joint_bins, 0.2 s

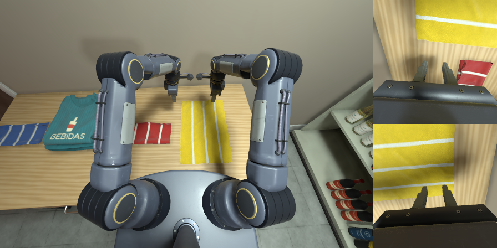R joints -8 59 -5 69 -19 56 -73, 596 -150 920, -1 1 -100, 100 0 -1, 34. L joints -17 64 -7 65 -16 57 -67, 596 65 921, 0 0 -100, -100 0 0, 34. Torso joints 595. Base. Head 0 60. Camera 41 -1 1592, 49 0 -87, 0 -100 0

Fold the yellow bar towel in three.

127 128 128 128 128 128 129 80 128 127 128 129 128 128 128 80 128 134 97 128 128 128
